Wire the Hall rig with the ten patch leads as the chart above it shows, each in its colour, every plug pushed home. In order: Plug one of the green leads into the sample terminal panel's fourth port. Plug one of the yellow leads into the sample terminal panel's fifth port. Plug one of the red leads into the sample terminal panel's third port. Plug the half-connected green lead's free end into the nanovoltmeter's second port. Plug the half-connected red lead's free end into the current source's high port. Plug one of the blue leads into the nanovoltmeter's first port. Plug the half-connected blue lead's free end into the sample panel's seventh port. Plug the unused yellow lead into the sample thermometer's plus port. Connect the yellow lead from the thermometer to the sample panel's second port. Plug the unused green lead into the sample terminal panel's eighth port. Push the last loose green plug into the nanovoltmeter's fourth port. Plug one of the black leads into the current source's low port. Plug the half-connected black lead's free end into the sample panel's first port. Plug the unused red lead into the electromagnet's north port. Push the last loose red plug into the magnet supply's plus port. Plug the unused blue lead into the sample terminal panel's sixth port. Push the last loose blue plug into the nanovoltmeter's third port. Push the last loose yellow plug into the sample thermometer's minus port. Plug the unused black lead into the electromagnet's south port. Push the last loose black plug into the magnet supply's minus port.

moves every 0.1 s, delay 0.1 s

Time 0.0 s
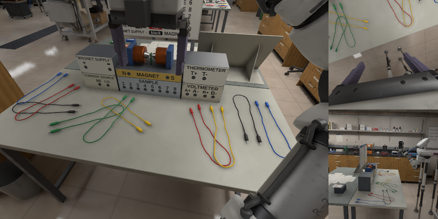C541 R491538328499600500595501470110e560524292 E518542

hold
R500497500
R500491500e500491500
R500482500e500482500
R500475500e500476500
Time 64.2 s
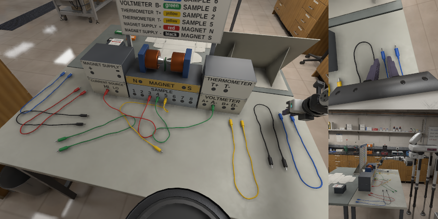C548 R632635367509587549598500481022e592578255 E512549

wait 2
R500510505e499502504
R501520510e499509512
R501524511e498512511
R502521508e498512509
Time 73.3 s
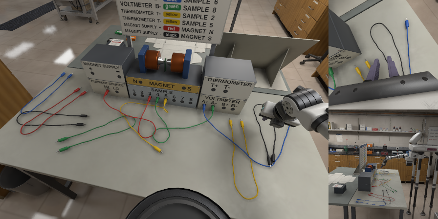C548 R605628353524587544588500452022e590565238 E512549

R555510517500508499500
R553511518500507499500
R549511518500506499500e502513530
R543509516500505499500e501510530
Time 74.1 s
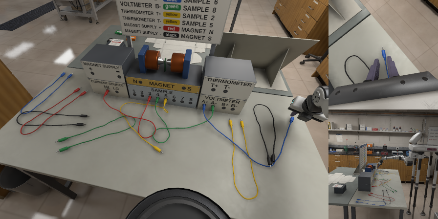C548 R641635364531587539579500438022e591574257 E512549

hold
hold
hold
hold
hold
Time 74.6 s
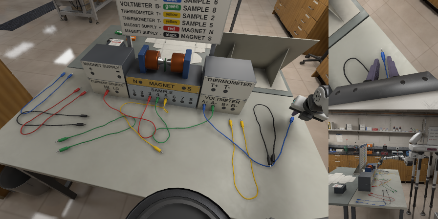C548 R642635364531587539578500438022e591574258 E512549

R501510504
R503520507
R503526508
R504522505
R502515503
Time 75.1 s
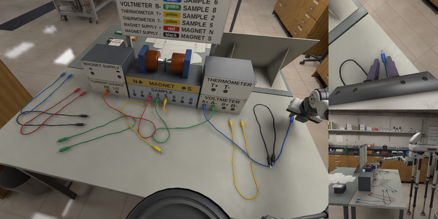C548 R643642366531587539578500438022e591578261 E512549

R501510501501501499500
R500505500
R500503500500500500500
hold
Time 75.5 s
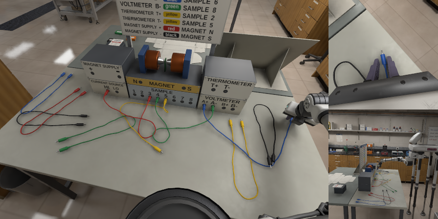C548 R644646367532586539578500437022e591581262 E512549

R500500500500500500478
Re500495499
hold
R500500500
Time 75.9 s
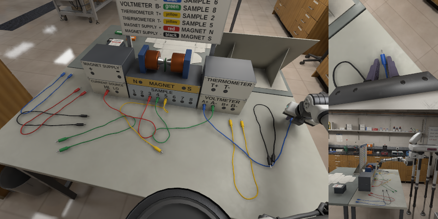C548 R644647367532586539578500437022e591581262 E512549

hold
hold
hold
hold
R497486496498498501500
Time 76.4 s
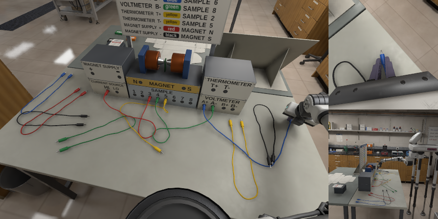C548 R644647367532586539578500437012e591580262 E512549

R494472491497496503500
R489461478496495504500
R484463466495494504500e501474468
R481466457494493504500
